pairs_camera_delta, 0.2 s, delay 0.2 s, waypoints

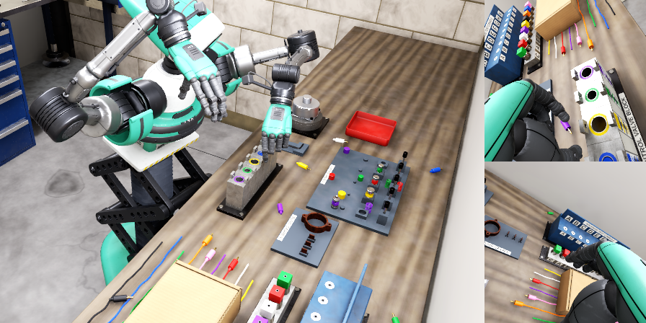R -89 -127 1052, -7 82 57, 78 40 -48, 96, tips 15 -12 123, 21 106 124, 4 106 125, -13 107 122, -28 104 102. L 70 -23 1327, -7 82 57, 20 -55 81, 20, tips 15 -23 124, 15 -71 125, 6 -45 72, -10 -40 63, -21 -39 58. Base. Camera 1744, 7 -82 -57

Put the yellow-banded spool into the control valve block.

R: position x=+1 y=+0 z=+0 thumb thumb_x=+0 thumb_y=+0 thumb_z=+0 | L: position x=+103 y=+26 z=+0 rotation rx=+1.1 ry=-12.9 rz=-8.7 grip=+1 thumb thumb_x=+0 thumb_y=-1 thumb_z=+0 index index_x=+0 index_y=+0 index_z=+0 middle middle_x=+0 middle_y=+1 middle_z=+2 ring ring_x=+0 ring_y=+0 ring_z=+3 little little_x=+0 little_y=+0 little_z=+2 | base forward=+0 left=-1 turn_left=+0.0
